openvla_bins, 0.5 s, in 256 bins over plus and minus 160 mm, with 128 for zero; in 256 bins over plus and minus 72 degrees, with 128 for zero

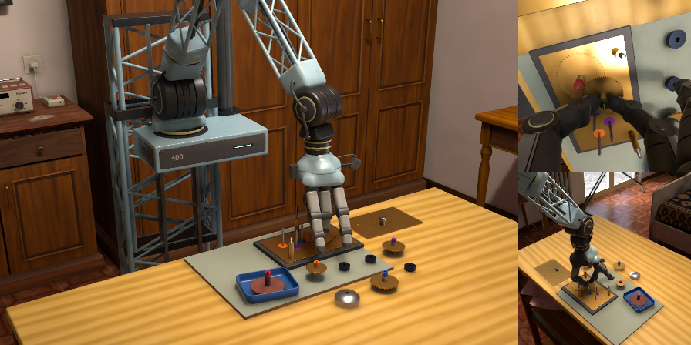R 135 121 1483, 3 96 29, 25 28 -93, 9, tips 0 -18 176, 30 99 175, 0 14 178, -30 99 176. Camera 699, -1 -94 -35

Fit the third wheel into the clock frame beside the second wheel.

129 110 119 128 128 128 38 128 123 128 128 146 117 128 135 128 128 143 117
